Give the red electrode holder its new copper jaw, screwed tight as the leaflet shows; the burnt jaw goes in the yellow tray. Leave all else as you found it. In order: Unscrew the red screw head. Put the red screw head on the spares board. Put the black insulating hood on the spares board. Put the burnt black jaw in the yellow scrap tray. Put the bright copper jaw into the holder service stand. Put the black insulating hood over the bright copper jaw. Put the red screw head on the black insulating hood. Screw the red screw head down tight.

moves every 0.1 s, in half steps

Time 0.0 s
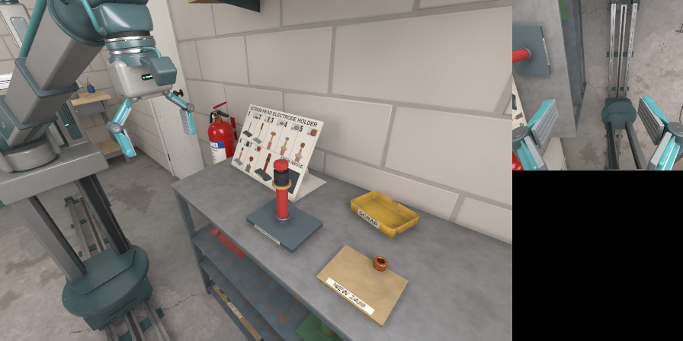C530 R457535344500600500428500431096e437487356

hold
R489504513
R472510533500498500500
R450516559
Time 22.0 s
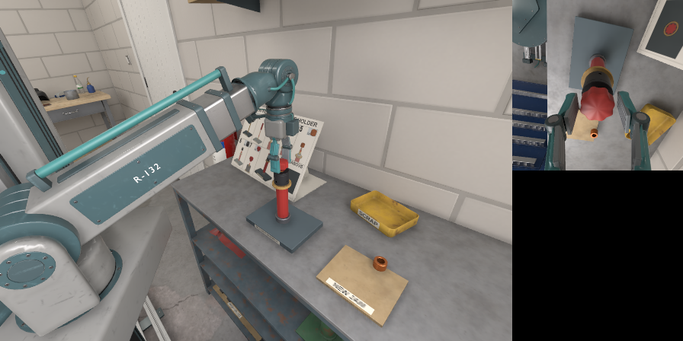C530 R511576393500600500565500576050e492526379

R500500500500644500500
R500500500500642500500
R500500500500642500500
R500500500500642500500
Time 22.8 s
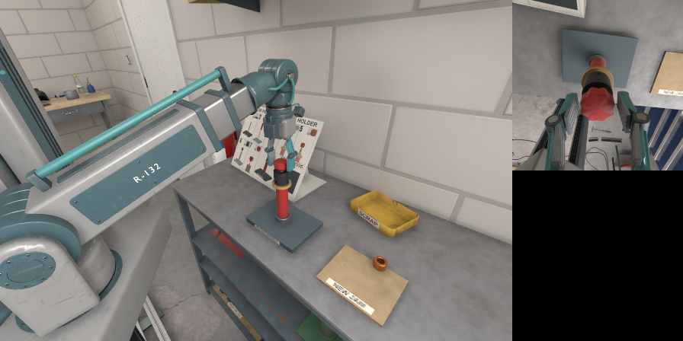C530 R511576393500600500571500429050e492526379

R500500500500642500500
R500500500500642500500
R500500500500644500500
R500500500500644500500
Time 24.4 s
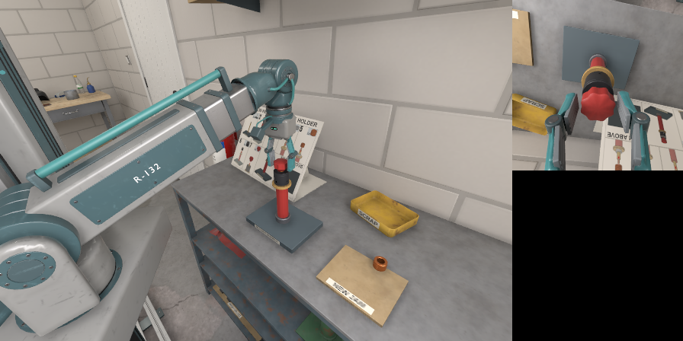C530 R511576393500600500420500559050e492526379

hold
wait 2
R500500500500498500460
R500500500500500500460
R500500500500500500460
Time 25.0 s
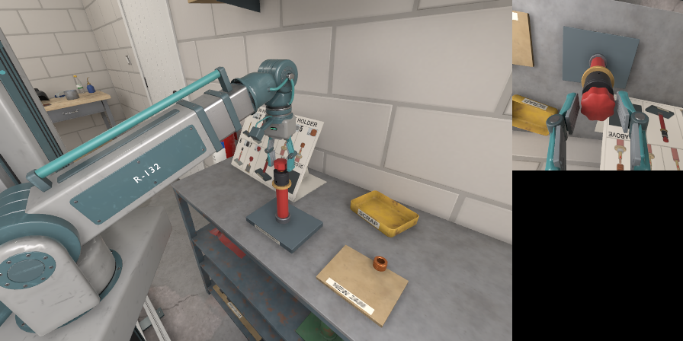C530 R511576393500600500420500560044e492526379

R500500500500500500460
R500500500500500500460
hold
R500500500500476500500
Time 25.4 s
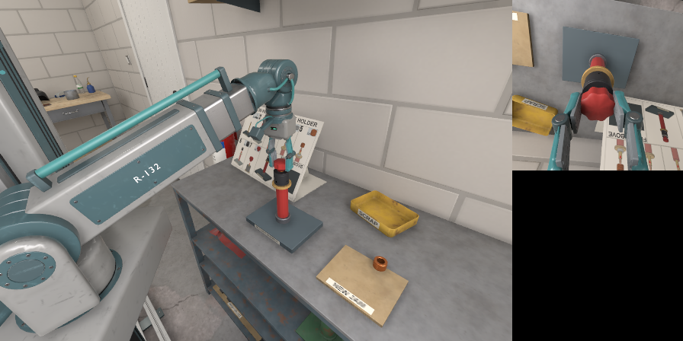C530 R511576393500600500420500560039e492526379

R500500500500432500500
R500500500500390500500
R500500500500366500500
R500500500500360500500
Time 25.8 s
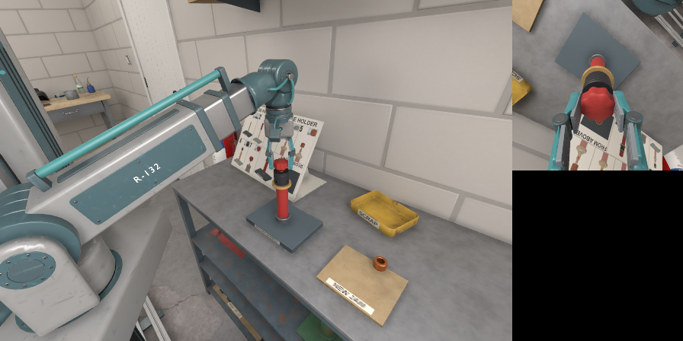C530 R511576393500600500400500504039e492526379

R500500500500358500500
R500500500500356500500
R500500500500356500500
R500500500500356500500
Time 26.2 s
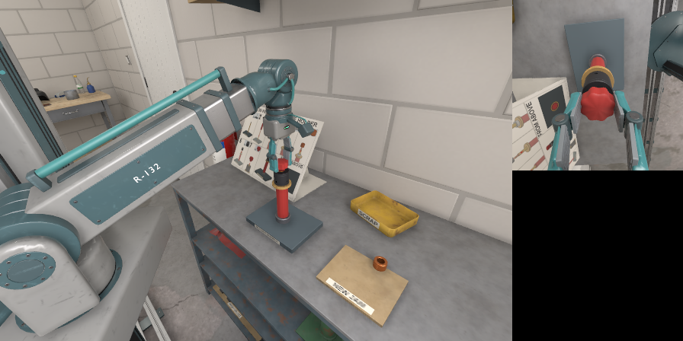C530 R511576393500600500429500430039e492526379

R500500500498358499500
R502500501500356500500
R502500501500356500500
R502500501500356500500
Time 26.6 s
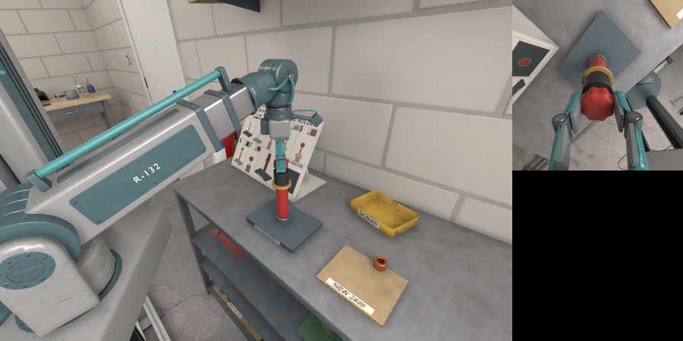C530 R511576393500600500503500400039e492526379

R502500501500358500500
R502500501500358500500
R502500501500356500500
R502500501500356500500
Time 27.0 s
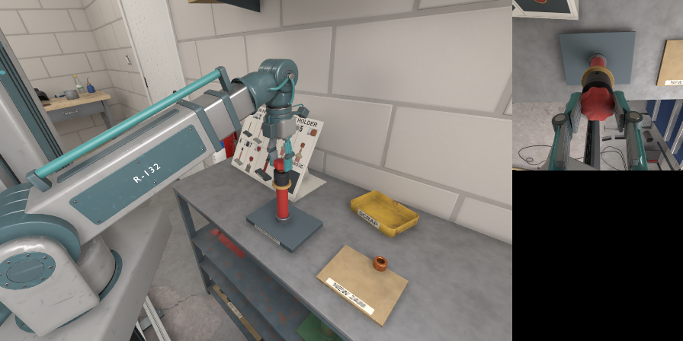C530 R511576393500600500575500434039e492526379

R502500501500356500500
R501500503500358500500
R501500503500358500500
R501500503500356500500
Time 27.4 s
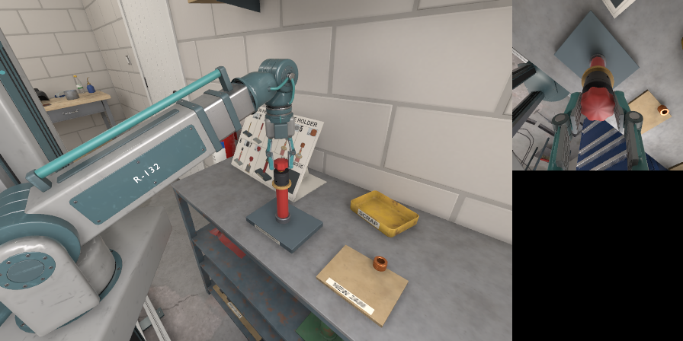C530 R511576393500600500600500510039e492526379

R499500502500356500500
R499500502500356500500
R499500502500356500500
R499500502500356500500
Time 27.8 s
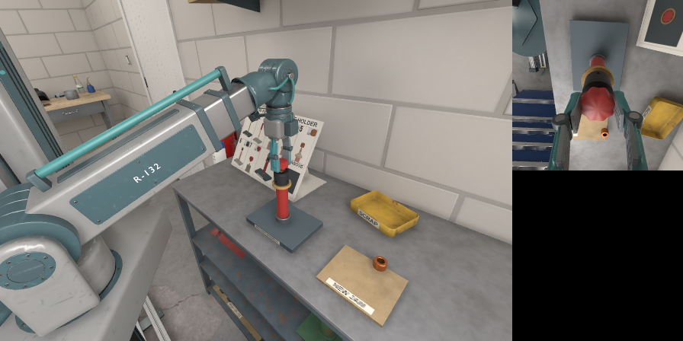C530 R511576393500600500560500580039e492526379

R499500502500356500500
R499500502500358500500
R500500500500358500500
R500500500500382500500
